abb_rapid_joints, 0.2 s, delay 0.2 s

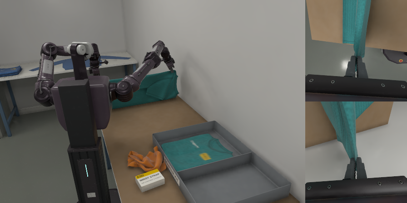R joints -55 140 39 41 -63 20 173, 679 -582 1054, 43 -31 -85, 90 24 37, 3. L joints 137 4 -119 82 -73 40 -91, 526 8 1055, 17 4 -99, -95 -25 -17, 3. Torso joints 634. Base. Camera -1258 -341 1645, 91 -3 -40, -6 -100 -5
T_ROB_R: MoveAbsJ [-55.4,140.3,38.9,41.0,-62.6,19.7,173.1], vmax, fine, tool0;
T_ROB_R: g_MoveTo 3.2;
T_ROB_L: MoveAbsJ [137.2,3.8,-118.6,82.3,-72.8,39.7,-91.2], vmax, fine, tool0;
T_ROB_L: g_MoveTo 3.4;
Set_torso [634.1];
Set_base [0.0,0.0,0.0];

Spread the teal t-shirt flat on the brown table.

T_ROB_R: MoveAbsJ [-51.7,133.7,40.3,49.4,-62.4,15.4,173.7], vmax, fine, tool0;
T_ROB_R: g_MoveTo 0.3;
T_ROB_L: MoveAbsJ [137.2,5.2,-116.3,87.5,-72.7,37.2,-87.1], vmax, fine, tool0;
T_ROB_L: g_MoveTo 0.3;
